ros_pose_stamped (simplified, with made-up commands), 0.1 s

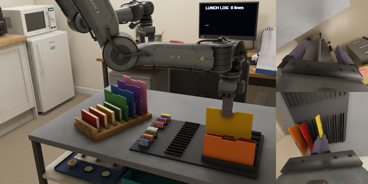R 500 -357 976, 0 0 -100, 77 64 0, 4. L 555 349 1048, 0 0 -100, 0 100 0, 94. Base. Camera -129 -1056 1410, 38 85 -36, 91 -42 -4
right_pose: {position: {x: 0.5004, y: -0.3568, z: 0.9761}, orientation: {x: 0.427, y: 0.904, z: -0.001, w: 0.001}}
right_gripper: {position: 0.0040}
left_pose: {position: {x: 0.5554, y: 0.3492, z: 1.0480}, orientation: {x: 0.000, y: 1.000, z: 0.000, w: 0.000}}
left_gripper: {position: 0.0940}
base: {forward: 0.0000, left: 0.0000, turn_left: 0.000}

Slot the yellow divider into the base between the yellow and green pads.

right_pose: {position: {x: 0.4695, y: -0.3215, z: 0.9851}, orientation: {x: 0.431, y: 0.902, z: -0.001, w: 0.001}}
right_gripper: {position: 0.0001}
left_pose: {position: {x: 0.5548, y: 0.3497, z: 1.0479}, orientation: {x: 0.000, y: 1.000, z: 0.000, w: 0.000}}
